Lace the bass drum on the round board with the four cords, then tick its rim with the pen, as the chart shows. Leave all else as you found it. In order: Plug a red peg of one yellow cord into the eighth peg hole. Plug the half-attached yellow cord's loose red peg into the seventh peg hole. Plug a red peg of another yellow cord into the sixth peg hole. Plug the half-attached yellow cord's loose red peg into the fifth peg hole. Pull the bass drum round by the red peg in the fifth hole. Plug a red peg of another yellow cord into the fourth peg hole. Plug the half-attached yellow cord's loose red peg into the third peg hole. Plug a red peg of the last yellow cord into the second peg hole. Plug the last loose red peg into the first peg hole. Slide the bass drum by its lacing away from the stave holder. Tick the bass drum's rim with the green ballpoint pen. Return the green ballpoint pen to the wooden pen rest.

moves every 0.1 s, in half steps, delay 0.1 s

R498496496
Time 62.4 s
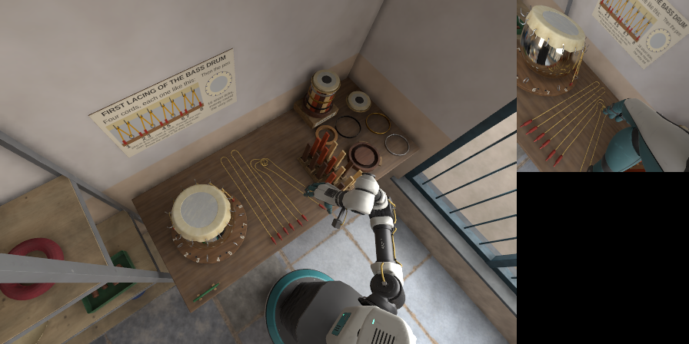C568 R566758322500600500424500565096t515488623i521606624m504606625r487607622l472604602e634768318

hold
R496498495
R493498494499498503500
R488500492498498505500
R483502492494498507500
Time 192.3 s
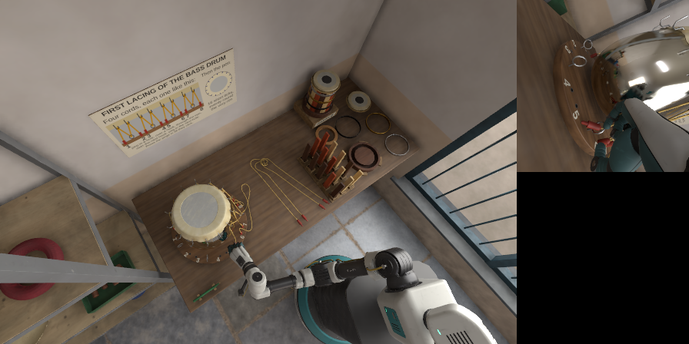C568 R484836286512580558417476550014t517527607i517567608m507544575r490540566l479539560e576814254

R489506494515508474500
R475510502510506483500
R468514512505502491500
R471510513
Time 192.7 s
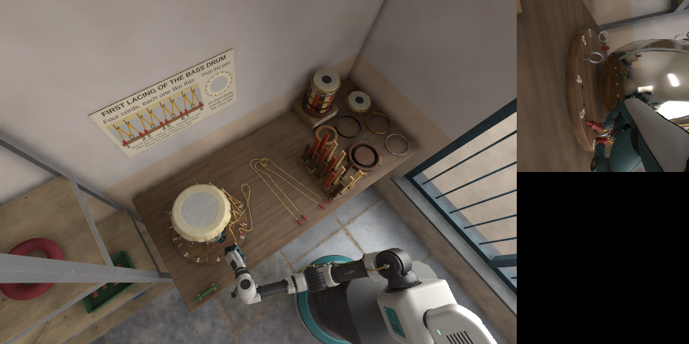C568 R481838286528571565416485552014t517527607i517567608m507544575r490540566l479539560e566804251

R481506511500500500500
R492502506
hold
hold
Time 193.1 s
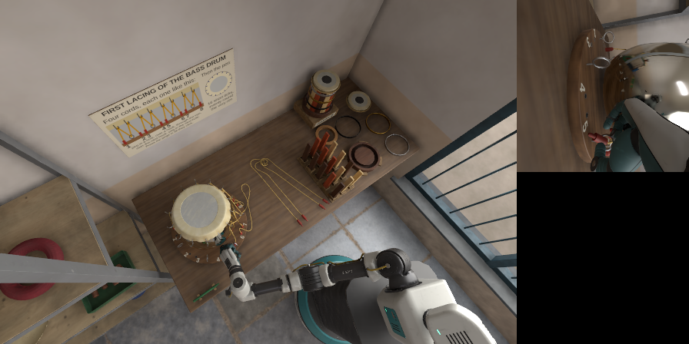C568 R477840288529571565416486552014t517527607i517567608m507544575r490540566l479539560e563801252

hold
hold
R503498503502500499500
R505500507506500498500
R507500510
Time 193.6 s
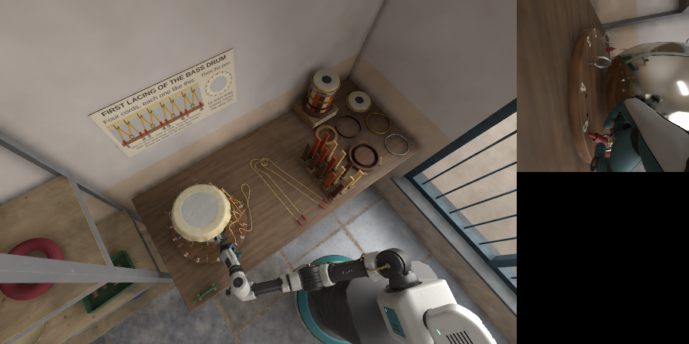C568 R477841289529570566416486552014t517527607i517567608m507544575r490540566l479539560e563801252

R507500510504500498500
R507502510503500497500
R506504508
R505504507
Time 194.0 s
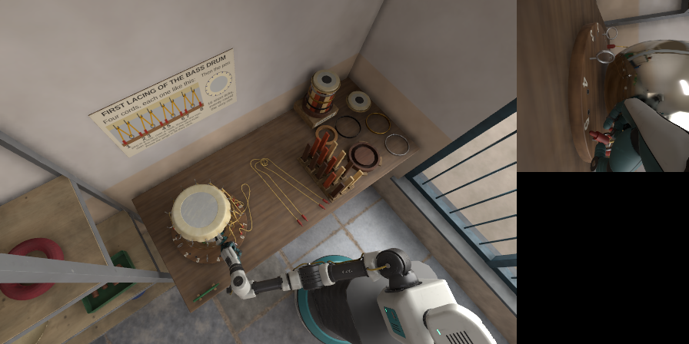C568 R478842291530568567416486552014t517527607i517567608m507544575r490540566l479539560e563801253

R507504506
R507502506
R505502507
hold
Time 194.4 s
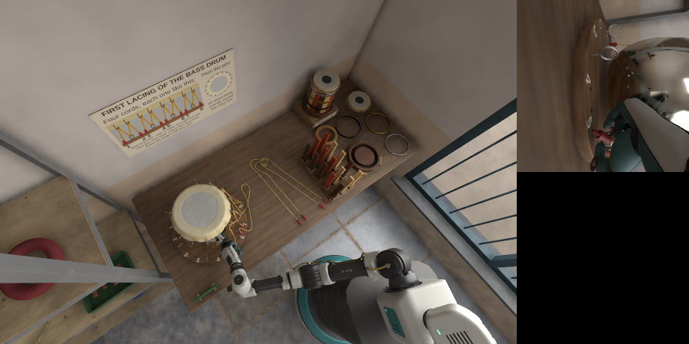C568 R479843292530568567416486552014t517527607i517567608m507544575r490540566l479539560e564802254

hold
hold
Rt501505500i501495500
hold
Ri501495500
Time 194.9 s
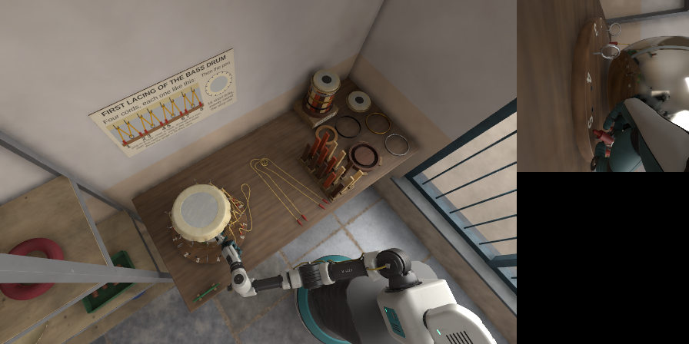C568 R479843293530568567416486552009t518530607i518563608m507544575r490540566l479539560e564802254

Ri500495500
Rt500501500i500495500
Rt499502500i500495500
Rt500499499i500499499
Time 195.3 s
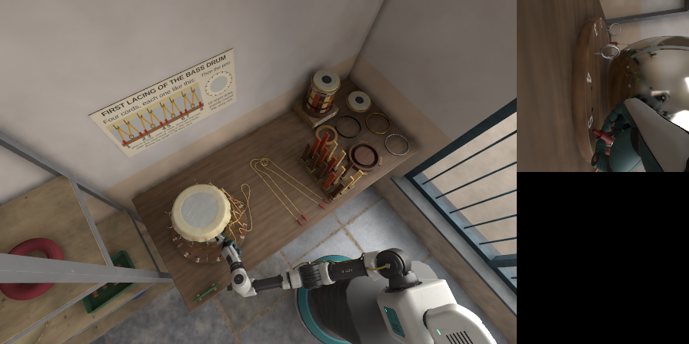C568 R479843293530568567416486552004t518532607i518559608m507544575r490540566l479539560e564802254

R504496498t501503497i501496497m500500498r500500498l500500498
Rt501507496i501493496m500500497r500500497l500500497
Rt501509496i502493496m500500497l501500497
Ri501491496m500500497r500500497l501500497
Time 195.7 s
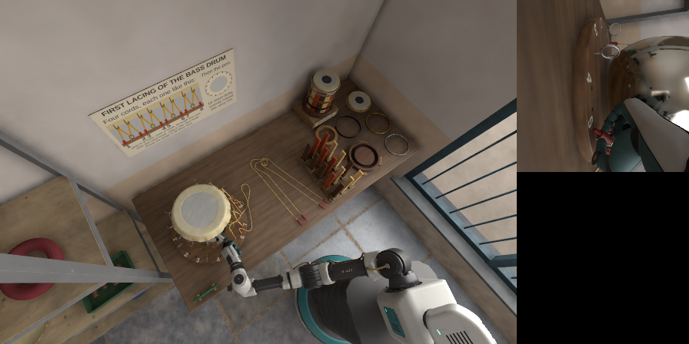C568 R479843293530568567416486552002t518534605i519558607m507544572r490540563l479539557e564802254

Rt500508497m500500497r500500497
Rm500500497l500500497
Ri502491496m500500497r500500497
hold
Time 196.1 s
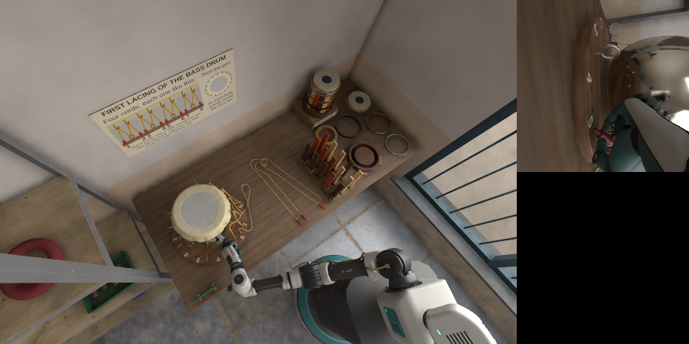C568 R479843293530568567416486552002t518534606i518558608m507544568r491540560l479539554e564802254

Ri502491495m500500497r500501497l500501498
hold
Rm500500497
R501494497499500503500m500500497r499501498l500501499
